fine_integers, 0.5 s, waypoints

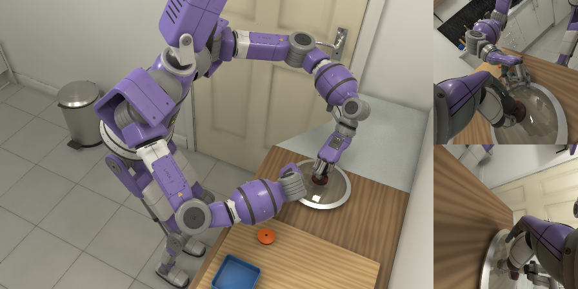R 481 59 32, 40 46 -80, -75 66 0, 27, tips 12 18 124, 14 76 125, 6 43 73, -10 40 65. L 535 118 86, 0 0 -100, 20 98 0, 48, tips 15 -15 124, 23 -78 125, 7 -79 126, -10 -41 66. Base. Camera 637 -804 1098, -33 61 -72, 88 47 0
48070,5926,3165,-10403,23037,3566,2663,1208,1803,12428,1354,7612,12531,624,4320,7259,-1002,4016,6526,53485,11787,8592,3146,31247,-32,4813,1474,-1512,12422,2344,-7785,12519,668,-7866,12561,-996,-4052,6592,0,0,0

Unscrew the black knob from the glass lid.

48230,5966,1965,-10458,23136,3359,2547,1508,1841,12458,1473,7546,12581,616,4345,7262,-1000,4015,6447,53643,11697,8513,11834,29085,-44,4842,1427,-1497,12425,2345,-7800,12520,669,-7858,12563,-998,-4051,6601,0,7,2
